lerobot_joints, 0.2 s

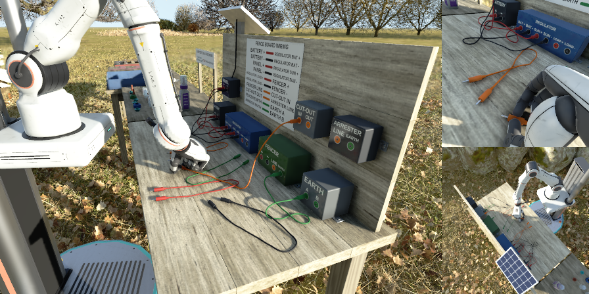R joints 14 41 127 -88 -51 68, 433 88 -4, -31 29 -91, 70 71 -1, 0, tips 25 53 153, 26 80 155, 9 64 89, -14 61 80, -31 59 73. Torso joints 591. Base. Camera 520 -806 495, 6 91 -42, 100 -7 0
{"j1.pos": 14.3, "j2.pos": 41.3, "j3.pos": 127.2, "j4.pos": -87.7, "j5.pos": -51.4, "j6.pos": 68.0, "grip.pos": 0, "thumb_x.pos": 25.4, "thumb_y.pos": 53.2, "thumb_z.pos": 153.2, "index_x.pos": 26.5, "index_y.pos": 79.7, "index_z.pos": 155.0, "middle_x.pos": 9.3, "middle_y.pos": 64.1, "middle_z.pos": 89.0, "ring_x.pos": -14.2, "ring_y.pos": 61.0, "ring_z.pos": 79.5, "little_x.pos": -30.9, "little_y.pos": 59.1, "little_z.pos": 72.6, "t1.pos": 590.8, "forward.pos": 0.0, "left.pos": 0.0, "turn_left.pos": 0.0}

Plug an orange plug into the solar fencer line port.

{"j1.pos": 14.3, "j2.pos": 41.1, "j3.pos": 127.3, "j4.pos": -87.8, "j5.pos": -51.5, "j6.pos": 68.2, "grip.pos": 0, "thumb_x.pos": 27.9, "thumb_y.pos": 73.7, "thumb_z.pos": 143.2, "index_x.pos": 29.9, "index_y.pos": 61.1, "index_z.pos": 145.0, "middle_x.pos": 9.3, "middle_y.pos": 63.6, "middle_z.pos": 90.4, "ring_x.pos": -14.2, "ring_y.pos": 61.0, "ring_z.pos": 80.5, "little_x.pos": -30.1, "little_y.pos": 58.8, "little_z.pos": 73.2, "t1.pos": 590.6, "forward.pos": -0.1, "left.pos": -0.1, "turn_left.pos": 0.0}
